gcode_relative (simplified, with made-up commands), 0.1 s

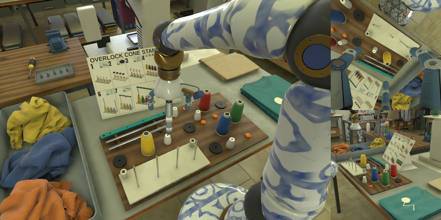R 421 42 276, -1 -1 -100, -2 100 -1, 120, tips 0 -68 147, 59 34 147, -59 34 147. Base. Camera 28 261 732, 63 -33 -70, -47 -88 -1

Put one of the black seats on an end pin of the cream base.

G91 G1 X6.7 Y15.5 Z-14.9 A-0.1 B0.1 C0.1 S104.3
M100 (thumb) 0.0 1.3 0.1
M100 (index) -2.1 -1.1 0.0
M100 (middle) 2.1 -1.1 0.0
